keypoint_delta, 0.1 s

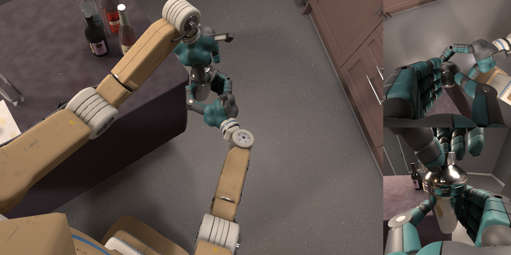R 92 1031 561, -42 21 88, 90 0 43, 69, tips 0 -51 180, 43 44 184, 14 45 184, -14 44 184, -43 44 184. L 82 908 566, 28 96 6, 1 6 -100, 32, tips 0 32 180, 43 -25 183, 14 -25 183, -14 -25 183, -43 -25 183. Camera 1225, 5 93 36, 100 -5 0

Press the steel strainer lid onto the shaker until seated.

R500500500514501506487501493t500524496i500489499m500489499r500489497l500489499 L499499501502499495502498504t500501500i500499500m500499500r500499500l500499500
